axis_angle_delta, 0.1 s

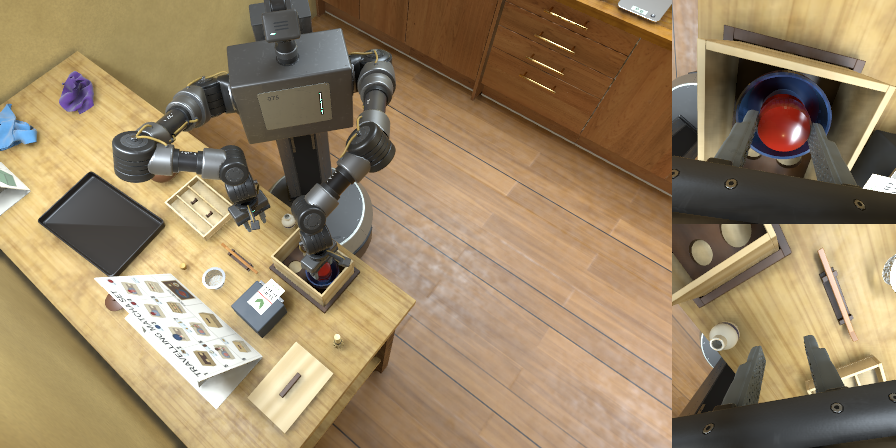R 423 -185 142, 1 0 -100, 43 -90 0, 42. L 585 -8 89, 0 0 -100, 65 -76 0, 53. Base. Camera 1164 4 1453, -47 4 -88, 17 98 -5

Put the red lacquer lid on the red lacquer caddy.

right position: -0.1 0.0 0.0
left position: 0.0 0.0 -0.3; rotation: -0.41 -0.85 0.34 0.1; gripper: 4.9
base: 0.0 0.0 0.0
